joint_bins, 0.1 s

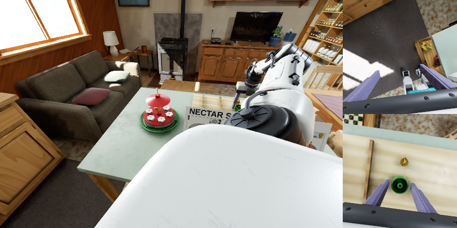R joints 52 103 -114 37 -31 60 -8, 37 -854 35, 3 -10 -99, -96 -27 0, 68. L joints 145 23 -124 73 -42 100 -141, 464 176 409, 0 0 -100, 0 -100 0, 128. Torso joints 397. Base. Head -62 40. Camera 110 -75 525, 36 -68 -64, -88 -47 0

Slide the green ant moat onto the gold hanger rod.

128 128 128 128 128 128 128 135 128 128 128 128 128 128 128 255 128 128 128 128 128 128
